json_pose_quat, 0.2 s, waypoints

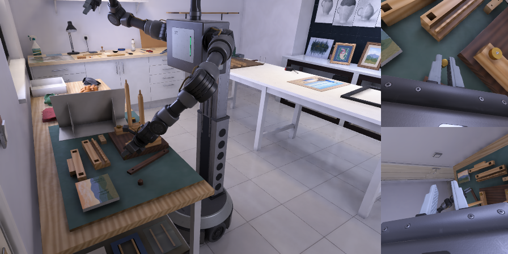R 549 -277 718, 60 62 -51, 0 -63 -77, 28. L 584 183 99, 36 -62 -70, -85 -52 3, 13. Base. Camera 928 1197 736, -52 -73 -43, -82 58 1
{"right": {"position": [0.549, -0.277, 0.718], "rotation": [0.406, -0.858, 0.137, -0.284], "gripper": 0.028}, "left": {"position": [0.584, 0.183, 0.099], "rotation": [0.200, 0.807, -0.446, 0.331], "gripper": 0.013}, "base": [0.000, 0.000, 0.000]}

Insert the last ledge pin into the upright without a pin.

{"right": {"position": [0.548, -0.278, 0.718]}, "left": {"position": [0.574, 0.189, 0.100], "rotation": [0.256, 0.842, -0.350, 0.321], "gripper": 0.000}}
